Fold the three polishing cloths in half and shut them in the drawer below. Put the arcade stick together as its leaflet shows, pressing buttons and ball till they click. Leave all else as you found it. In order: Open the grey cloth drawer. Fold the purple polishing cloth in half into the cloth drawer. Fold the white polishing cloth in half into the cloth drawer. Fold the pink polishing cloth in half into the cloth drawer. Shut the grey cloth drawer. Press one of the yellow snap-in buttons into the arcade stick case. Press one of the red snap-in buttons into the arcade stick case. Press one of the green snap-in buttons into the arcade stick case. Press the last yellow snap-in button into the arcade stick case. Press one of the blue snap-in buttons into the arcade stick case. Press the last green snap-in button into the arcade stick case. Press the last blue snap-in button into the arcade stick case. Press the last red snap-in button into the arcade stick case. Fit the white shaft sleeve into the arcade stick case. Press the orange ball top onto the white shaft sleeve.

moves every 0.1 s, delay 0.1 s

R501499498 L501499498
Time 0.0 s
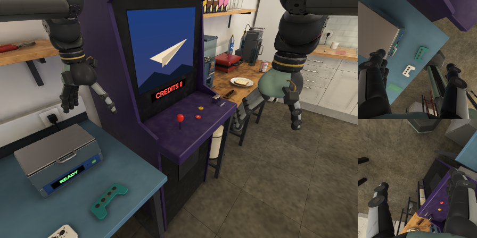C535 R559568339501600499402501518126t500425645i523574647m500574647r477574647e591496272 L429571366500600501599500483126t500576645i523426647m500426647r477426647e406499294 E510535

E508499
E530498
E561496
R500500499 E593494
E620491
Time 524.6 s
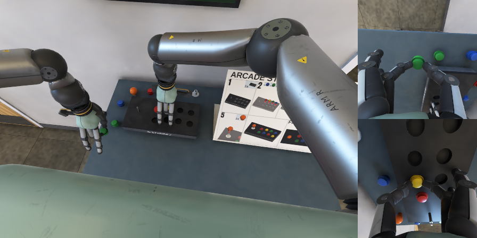C560 R489654352500600501485501401018t500481645i523578645m500517646r477578645e544550313 L426647322500600501515499599019t500520644i523423645m500484646r477416643e368546289 E508560

hold
R501506498
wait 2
R501504498
R501502498
R501500498
R501499498
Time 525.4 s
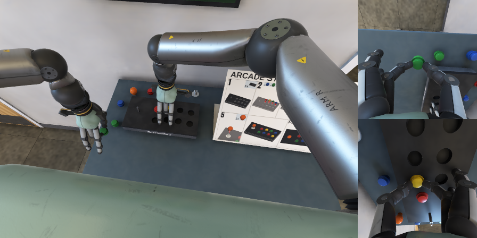C560 R489654352500600501485501401018t500481645i523578645m500517646r477578645e544550312 L426647322500600501515499599019t500520644i523423645m500484646r477416643e368546289 E508560

R501498498
hold
R501497498
hold
hold
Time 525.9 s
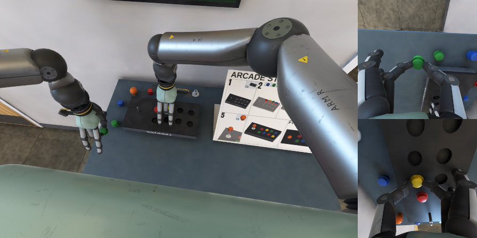C560 R489654351500600500485500401019t500480645i523578645m500517646r477578645e544550312 L426647322500600501515499599019t500520644i523423645m500484646r477416643e368546288 E508560

Rt500506498m500490496
R501498499t500501500m500501500
Rt500499500
Rm500501500
Rt500499500
Rt500499500m500501500
Rt500495499i500502499m500505500r500502499
Rt500492499i500513493m500507500r500513493
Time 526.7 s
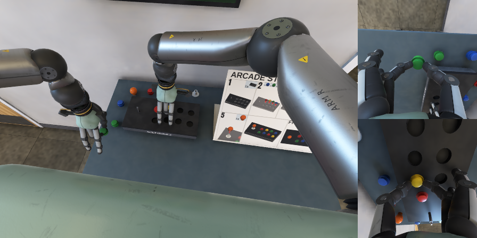C560 R489654352500600500485500401023t500478646i523578645m500519646r477578645e544550312 L426647322500600501515499599019t500520644i523423645m500484646r477416643e368546288 E508560

Rt500494499i500516491r500516491
Ri500516490m500504501r500515491
Rt500499500i500513491r500512491
Ri500509493r500510492
Ri500506495
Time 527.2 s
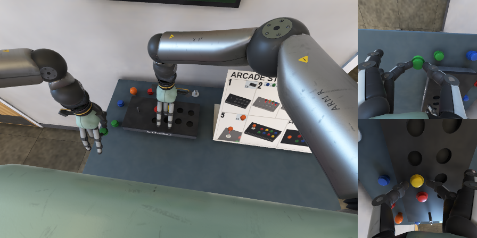C560 R489654352500600500485500401037t500472645i523599632m500526647r477598633e544550312 L426647322500600501515499599019t500520644i523423645m500484646r477416643e368546288 E508560

hold
R501497498r500502498
R501493498
R501489499
R502486499
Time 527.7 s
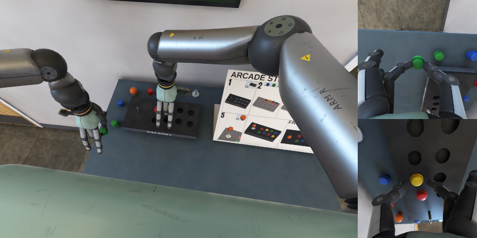C560 R489652351500600500485500401037t500472645i523602630m500526647r477602629e545549312 L426647322500600501515499599019t500520644i523423645m500484646r477416643e368546288 E508560

R505486501
R510487505500502500500
R517491510500504500500
R524495515500504500500
R528497518500505500500
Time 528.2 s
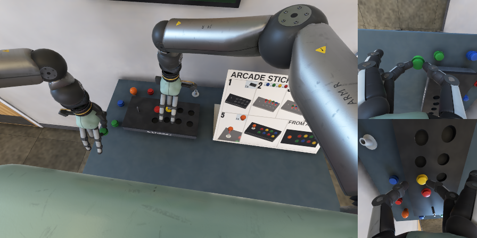C560 R495646355500600500482500402037t500472645i523602630m500526647r477602629e548545313 L426647322500600501515499599019t500520644i523423645m500484646r477416643e368546288 E508560

R531498520500506500500
R532498520500506500500
R532499519500506500500
R532500517500506500500
R531500515500506500500
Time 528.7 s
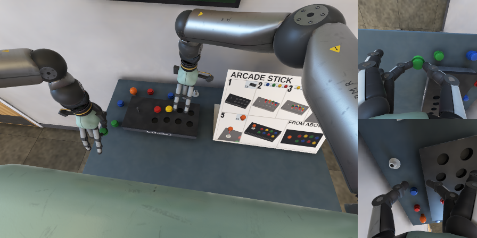C560 R511646366500600500471500404037t500472645i523602630m500526647r477602629e555545313 L426647322500600501515499599019t500520644i523423645m500484646r477416643e367546288 E508560

R528500512501506500500
R525501510501505500500
R521501507500504500500
R517500506500504500500
R512500504
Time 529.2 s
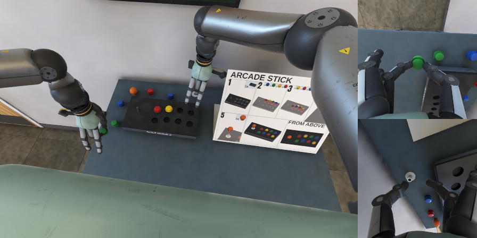C560 R524647373500600500462500408037t500472645i523602630m500526647r477602629e561547313 L426647322500600501515499599019t500520644i523423645m500484646r477416643e367546288 E508560

hold
R502499499
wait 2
Ri500494505m500503500r500493506
Ri500493506
Ri500493506r500493506
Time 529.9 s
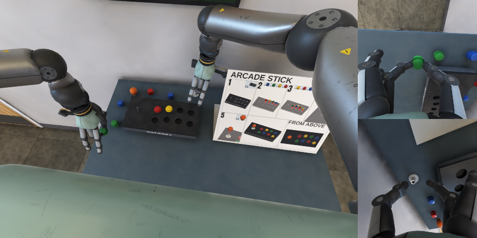C560 R526647374500600500461500408039t500472645i523598633m500528647r477598633e562547313 L426647322500600501515499599019t500520644i523423645m500484646r477416643e367546288 E508560

Ri500493505r500493505
Ri500493505r500493505
Ri500493505r500493505
Ri500492505r500492505
Ri500492505r500492505
